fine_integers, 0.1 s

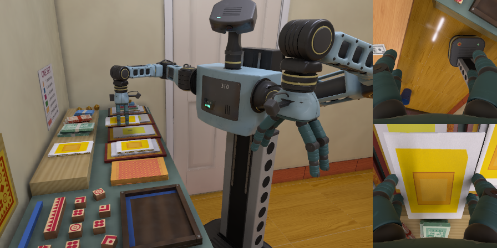R 303 -453 56, 2 0 -100, 41 91 1, 111, tips 19 -63 131, 19 64 131, -19 63 131, -19 -64 131. L 367 434 236, 0 0 -100, 0 -100 0, 112, tips 19 66 131, 19 -66 131, -19 -66 131, -19 66 131. Base. Camera 829 676 472, -60 -73 -34, -78 63 1
30258,-45262,5608,6566,30546,35,11084,1867,-6339,13081,1857,6365,13075,-1857,6342,13091,-1857,-6386,13113,36654,43427,23564,31395,0,-32,11170,1857,6608,13105,1857,-6614,13101,-1857,-6613,13101,-1857,6610,13103,0,0,0

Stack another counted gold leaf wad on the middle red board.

24973,-46663,1775,6535,30672,24,9611,1864,-5671,13275,1857,5360,13336,-1857,5403,13340,-1857,-5608,13329,36683,43440,23554,31395,-3,-16,11170,1857,6608,13105,1857,-6614,13101,-1857,-6613,13101,-1857,6610,13103,-27,0,0
